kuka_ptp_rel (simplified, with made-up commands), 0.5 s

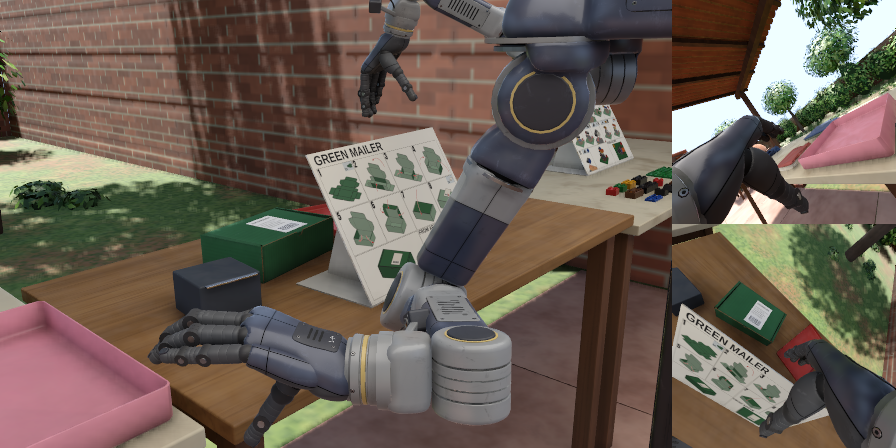R joints 55 100 -64 91 86 -102 46, 480 -265 1119, -30 6 -95, 94 -17 -31, 96, tips 15 -12 123, 21 105 125, 4 106 126, -13 107 122, -28 105 102. L joints 12 26 100 105 65 -98 -81, 299 539 942, 74 27 -62, -58 -21 -79, 96, tips 15 12 123, 21 -104 125, 4 -106 125, -13 -107 121, -28 -104 103. Torso joints 564. Base. Camera -64 952 1255, 46 -84 -28, -88 -48 -3

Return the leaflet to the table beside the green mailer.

R: PTP_REL {A1 4.51, A2 -0.11, A3 4.31, A4 2.21, A5 1.69, A6 -3.42, A7 -1.97}
L: PTP_REL {A1 0.05, A2 0.05, A3 -0.14, A4 0.02, A5 -0.10, A6 0.06, A7 0.06}
L: GRIP(95.6)
